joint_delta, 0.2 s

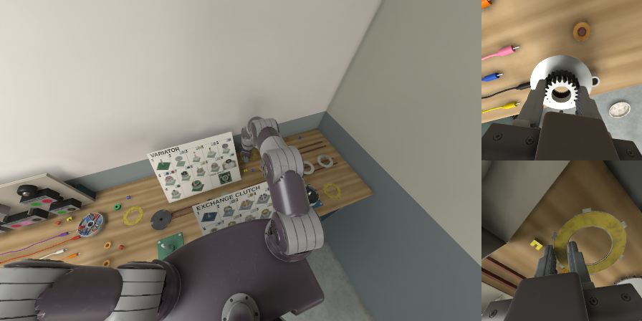R joints 9 66 25 51 1 37 -62, 555 -262 922, 1 0 -100, 80 -60 1, 21. L joints 70 49 33 76 1 23 -98, 209 580 944, 0 -1 -100, -46 -89 1, 45. Torso joints 890. Base. Camera 11 -22 1755, 54 -20 -82, -34 -94 0

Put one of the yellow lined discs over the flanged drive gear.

R504397576609501423494489 L500498500502500500500488 B500500500
